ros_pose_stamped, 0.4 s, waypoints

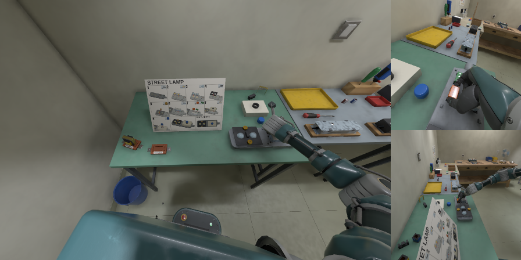R 628 -328 907, 42 8 -90, 23 -97 2, 16, tips 17 25 124, 16 66 125, 6 45 63, -10 43 56, -22 42 51. Base. Camera 116 14 1514, 56 12 -82, 20 -98 0
pose: {position: {x: 0.6283, y: -0.3277, z: 0.9068}, orientation: {x: -0.969, y: -0.114, z: -0.220, w: 0.016}}
gripper: {position: 0.0159}
thumb: {thumb_x: 0.0173, thumb_y: 0.0246, thumb_z: 0.1236}
index: {index_x: 0.0158, index_y: 0.0663, index_z: 0.1250}
middle: {middle_x: 0.0065, middle_y: 0.0448, middle_z: 0.0628}
ring: {ring_x: -0.0098, ring_y: 0.0431, ring_z: 0.0562}
little: {little_x: -0.0223, little_y: 0.0417, little_z: 0.0506}
base: {forward: 0.0000, left: 0.0000, turn_left: 0.000}

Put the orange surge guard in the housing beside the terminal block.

pose: {position: {x: 0.6274, y: -0.3276, z: 0.8945}, orientation: {x: -0.971, y: -0.113, z: -0.209, w: 0.016}}
gripper: {position: 0.0012}
thumb: {thumb_x: 0.0205, thumb_y: 0.0637, thumb_z: 0.1066}
index: {index_x: 0.0226, index_y: 0.0266, index_z: 0.1052}
ring: {ring_x: -0.0099, ring_y: 0.0425, ring_z: 0.0561}
little: {little_x: -0.0220, little_y: 0.0417, little_z: 0.0505}
base: {forward: 0.0001, left: 0.0000, turn_left: 0.000}
